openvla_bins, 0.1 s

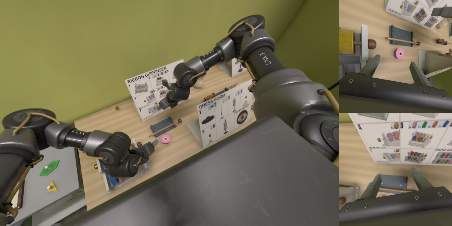R -33 -51 715, -36 20 91, 69 -60 40, 78. L -104 164 608, 23 -7 97, 86 -46 -24, 78. Base. Camera 738, 0 -56 -83

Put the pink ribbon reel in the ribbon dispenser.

128 128 128 128 128 128 180 133 127 134 135 128 141 180 128 128 128
